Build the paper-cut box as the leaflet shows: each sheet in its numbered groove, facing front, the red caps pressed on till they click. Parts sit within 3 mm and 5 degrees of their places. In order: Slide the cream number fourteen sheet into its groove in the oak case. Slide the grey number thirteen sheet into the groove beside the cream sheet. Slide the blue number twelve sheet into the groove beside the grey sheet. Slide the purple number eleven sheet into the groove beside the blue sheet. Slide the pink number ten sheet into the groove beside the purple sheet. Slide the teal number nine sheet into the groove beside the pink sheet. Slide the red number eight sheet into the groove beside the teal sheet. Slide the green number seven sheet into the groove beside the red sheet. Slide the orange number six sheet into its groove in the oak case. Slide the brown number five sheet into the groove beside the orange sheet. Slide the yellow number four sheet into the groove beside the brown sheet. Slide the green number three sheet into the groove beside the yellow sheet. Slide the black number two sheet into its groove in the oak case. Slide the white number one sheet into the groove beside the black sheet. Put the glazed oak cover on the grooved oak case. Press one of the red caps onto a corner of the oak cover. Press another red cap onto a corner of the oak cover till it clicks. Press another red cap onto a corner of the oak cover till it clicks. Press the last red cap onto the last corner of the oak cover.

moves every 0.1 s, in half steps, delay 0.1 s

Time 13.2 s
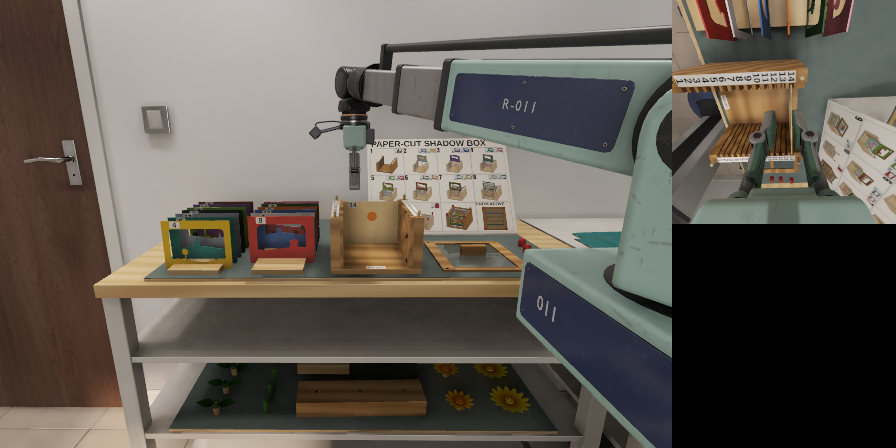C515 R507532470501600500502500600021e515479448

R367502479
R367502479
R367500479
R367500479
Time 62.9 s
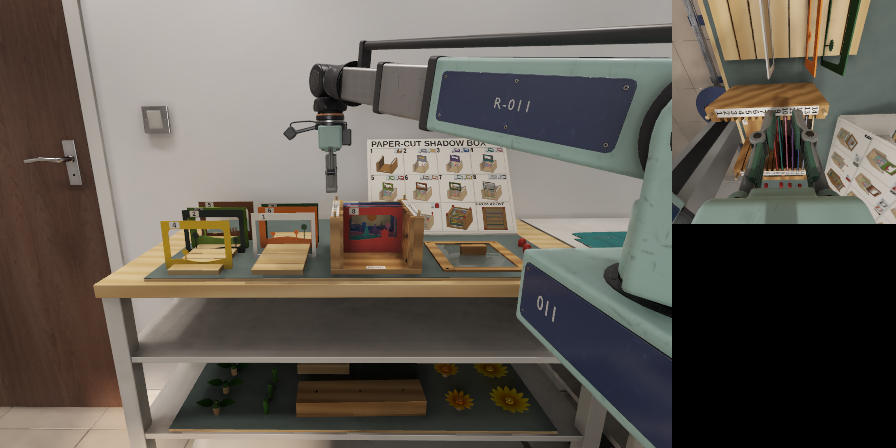C515 R496532463501600500502500600021e511480441

R367500527501500502500
R368500529
R368500529
R368500529
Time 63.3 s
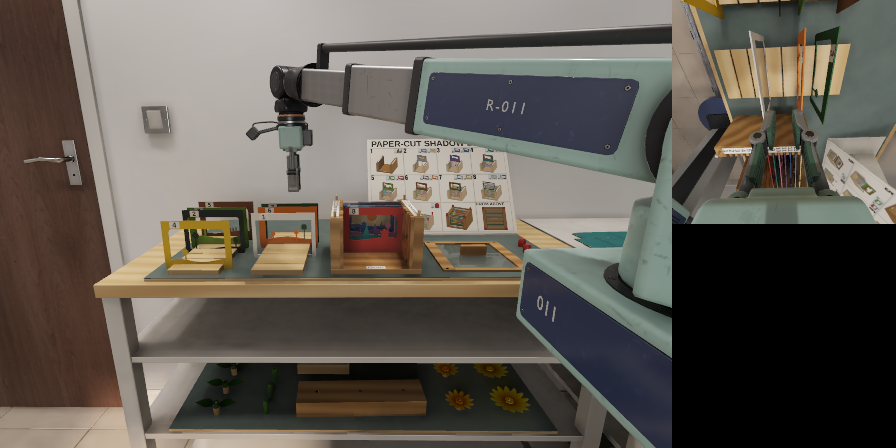C515 R474533467500600500502500600021e490479447

R368500529
R370500527
R370500527
R372504528
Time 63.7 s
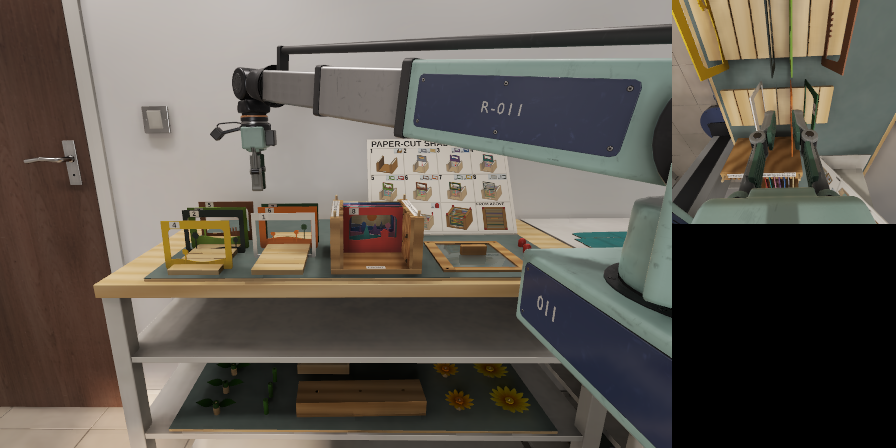C515 R452532472500600500502500600021e470479452

R389522523
R413540519
R447540510
R476526506
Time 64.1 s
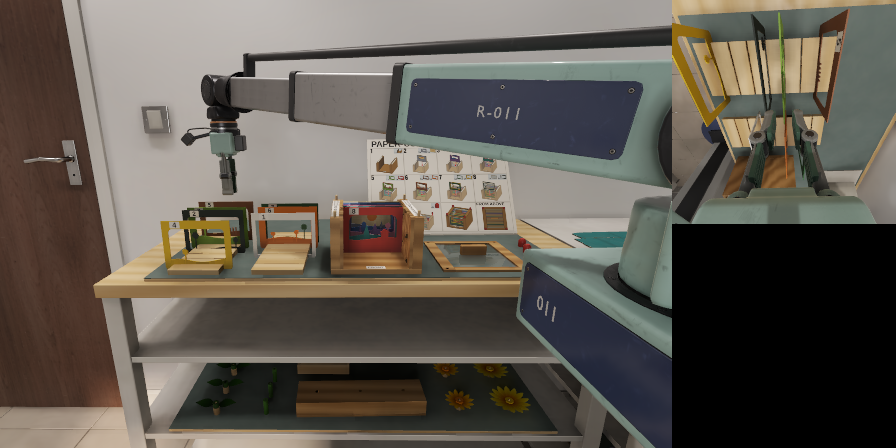C515 R433537476500600500502500600021e450483458

R493512500
hold
hold
hold
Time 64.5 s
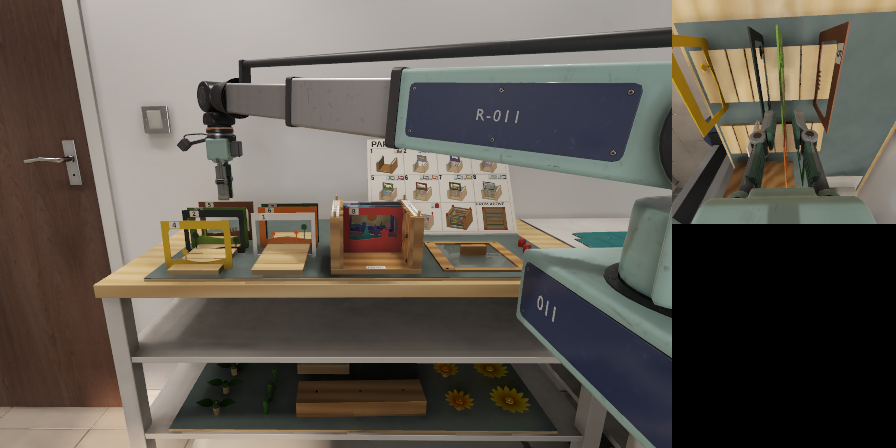C515 R432539476500600500502500600021e449484458

hold
R497516500
R497530500
R497542500
R497540500
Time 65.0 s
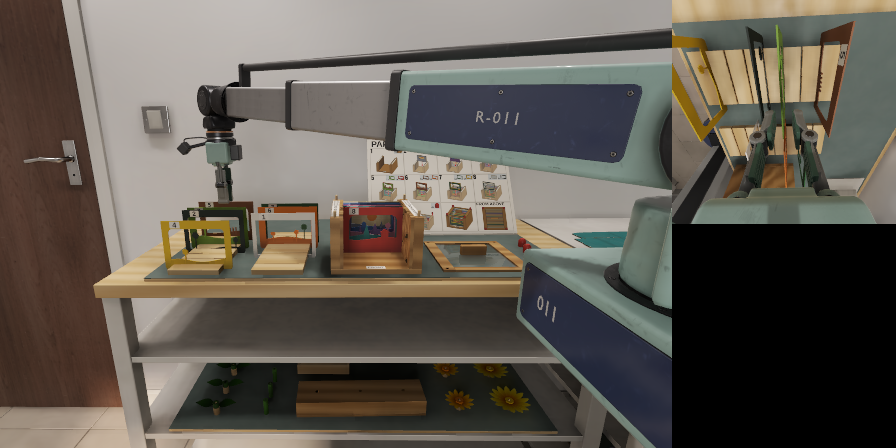C515 R432542476500600500502500600021e449486458

R497528500
hold
R500506500
R500502500500500500479
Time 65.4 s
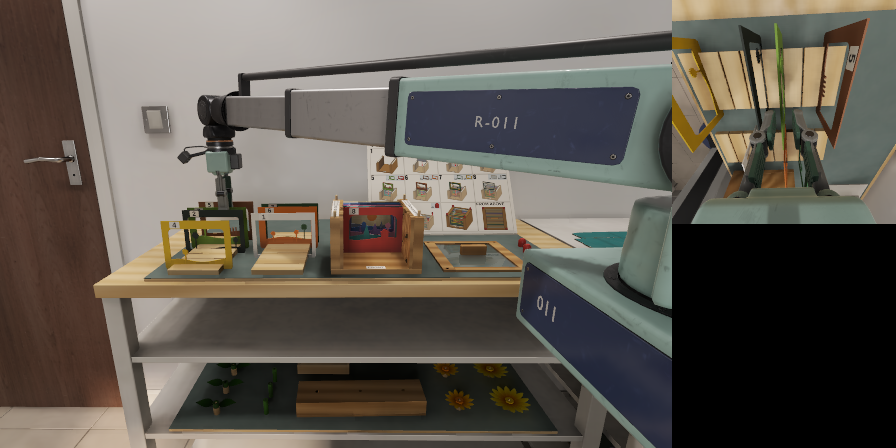C515 R431546476500600500502500600021e449491458

hold
R500500500
hold
R500494500
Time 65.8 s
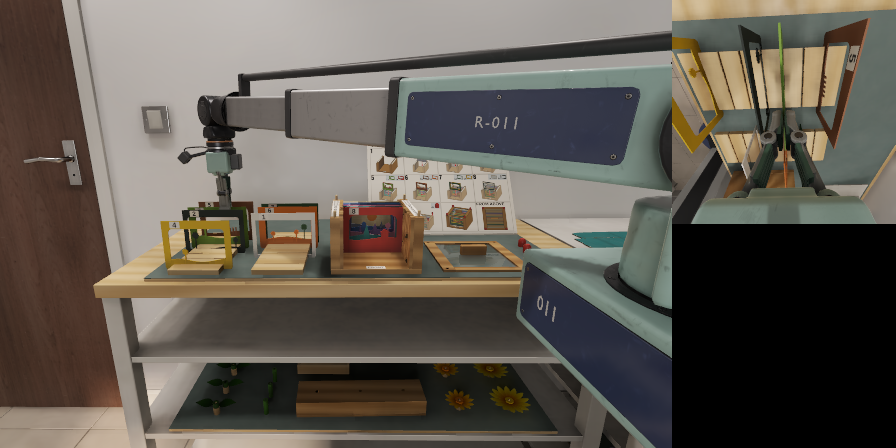C515 R431547476500600500502500600001e449491458

R500466500
R500432500
R500398500
R502376499
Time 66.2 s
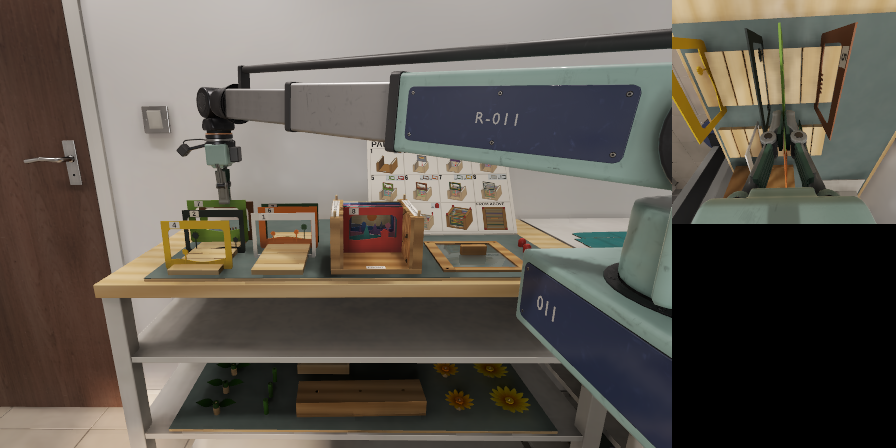C515 R431540476500600500502500600001e449487458

R509368498
R521368494
R550386489
R581410481
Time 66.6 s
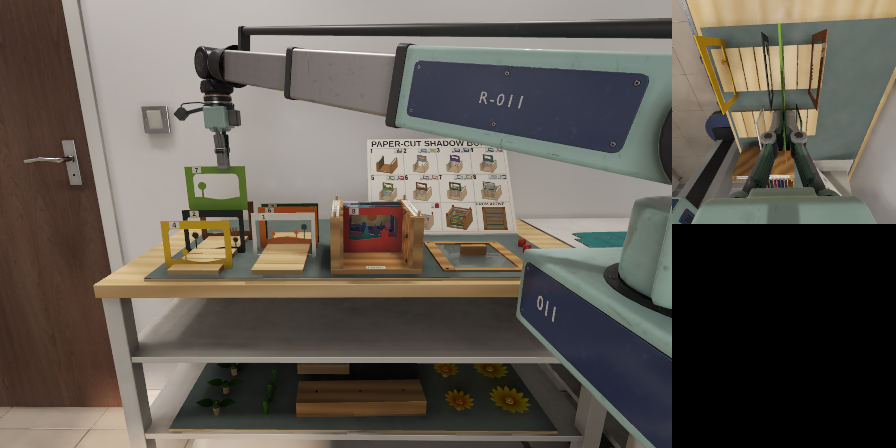C515 R434516475500600500502500600001e451464457

R609446474
R625474469
R631492470
R634498467
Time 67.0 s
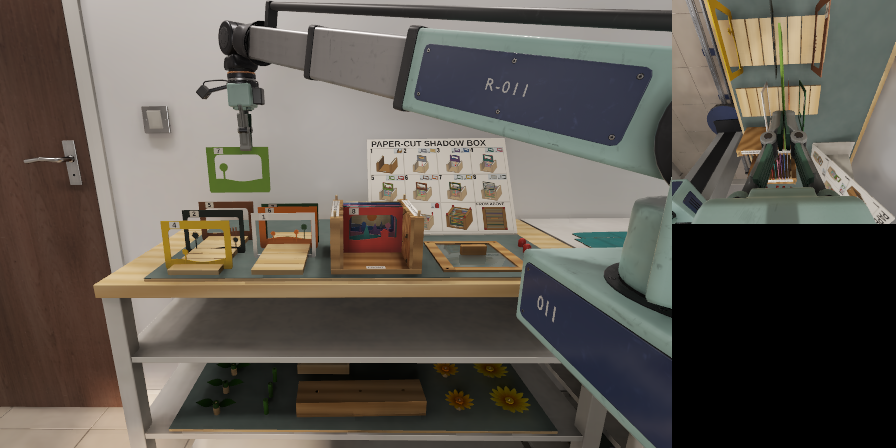C515 R454509471500600500502500600001e470458452

R634500467
R634500467
R634500467
R635500469
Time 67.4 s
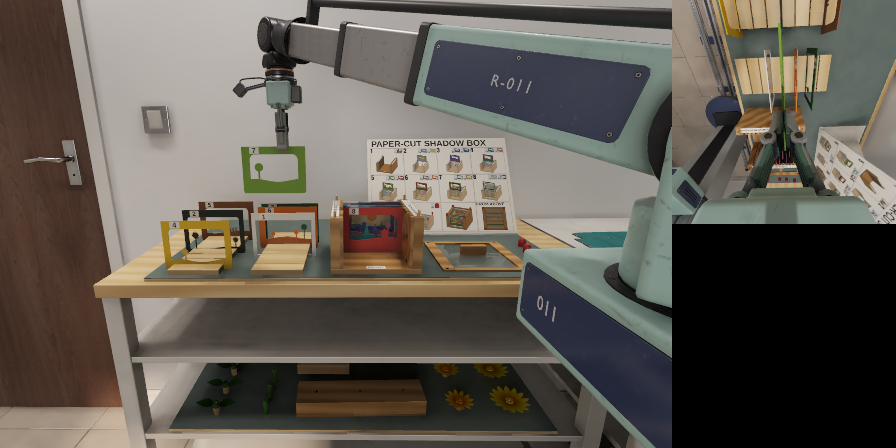C515 R474509466500600500502500600001e485459447

R634500467
R634500467
R634500467
R634500467
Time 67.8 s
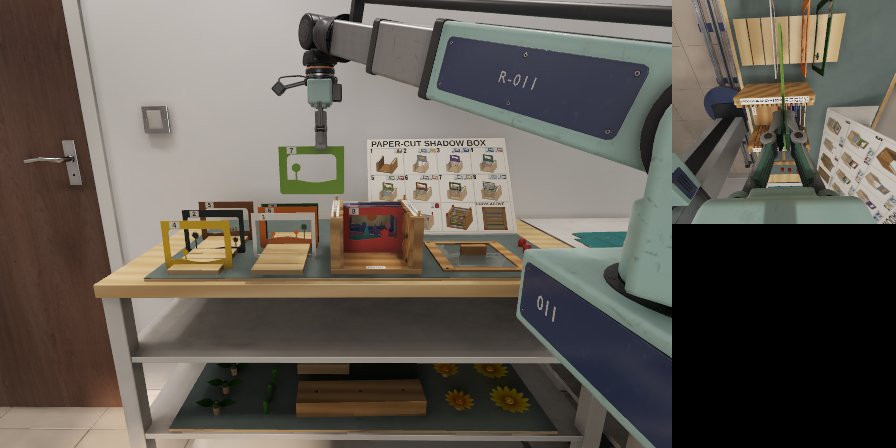C515 R499509460499600500502500600001e511459439

R634500467
R631502467
R616514471
R596526477
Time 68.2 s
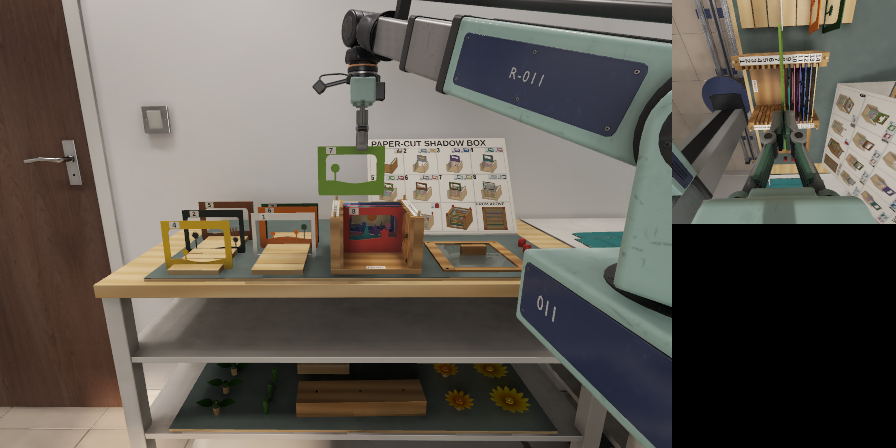C515 R519509455499600500502500600001e526460434

R562526485
R531518494
hold
R501504502
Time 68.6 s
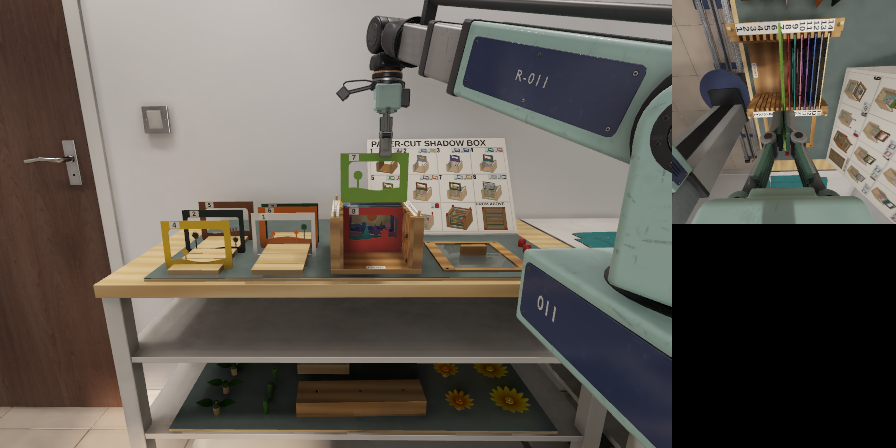C515 R529513453500600500502500600001e537464431

R500502500
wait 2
R499506498
R499514498
R499526498
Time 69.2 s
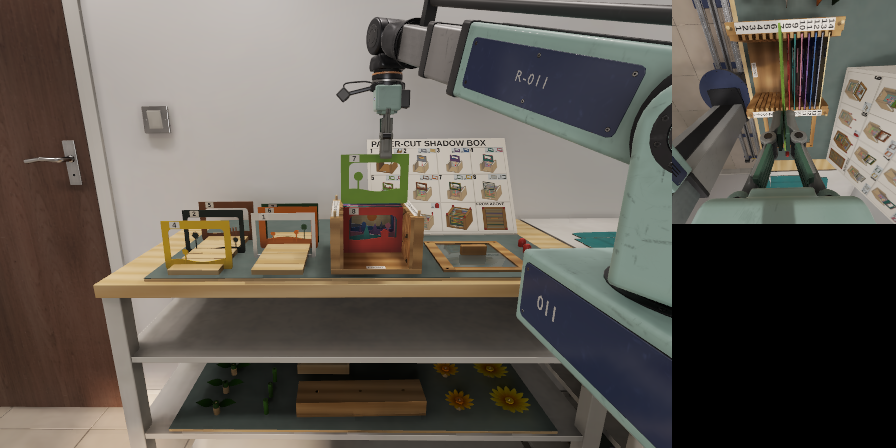C515 R529513453500600500502500600001e537464431

R499540498
R498564501
R498588501
R500604500
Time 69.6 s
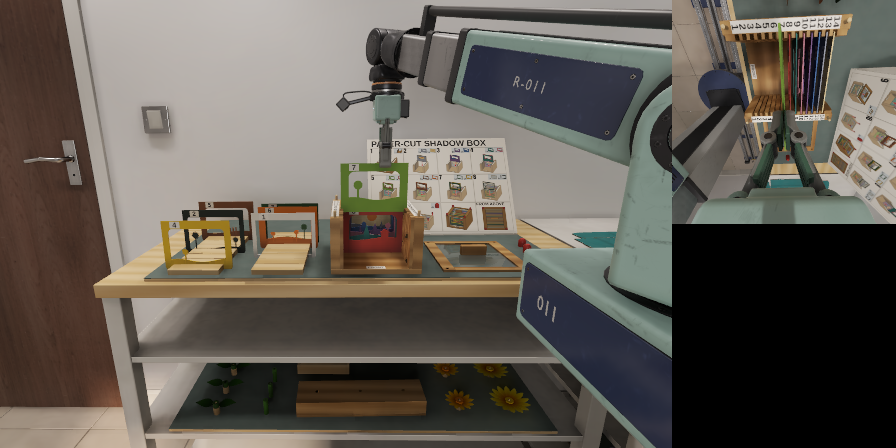C515 R528521453500600500502500600001e537473430

R500606500
R502586499
R500562500
R500534500
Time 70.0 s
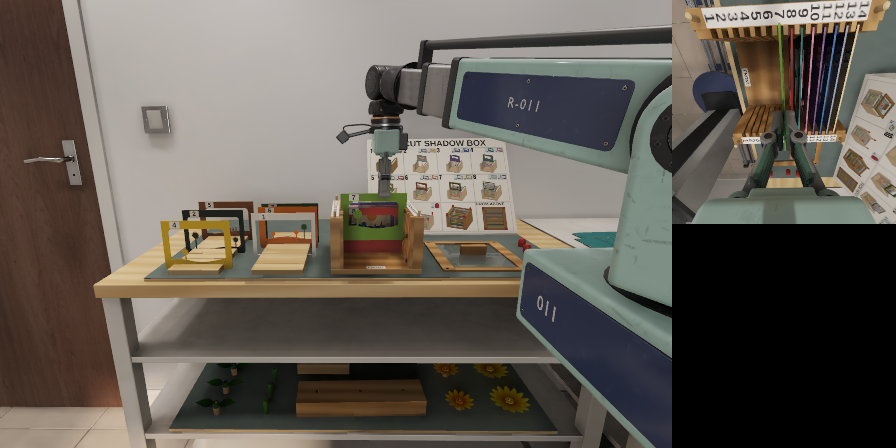C515 R528538453500600500502500600001e537486430

R500516500500500500515
R500506500
hold
hold
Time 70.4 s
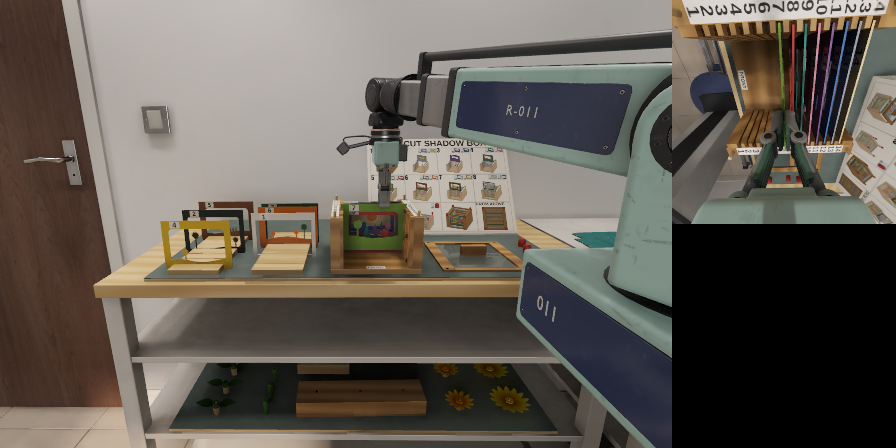C515 R528541453500600500502500600001e537487430

hold
hold
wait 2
R488470504
R471446512
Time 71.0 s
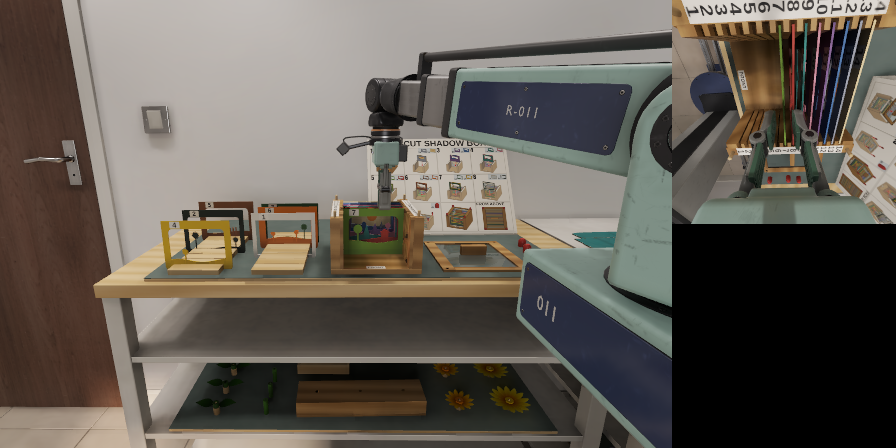C515 R528541453500600500502500600021e537487430

R438444528
R406464542
R383484552
R373494555
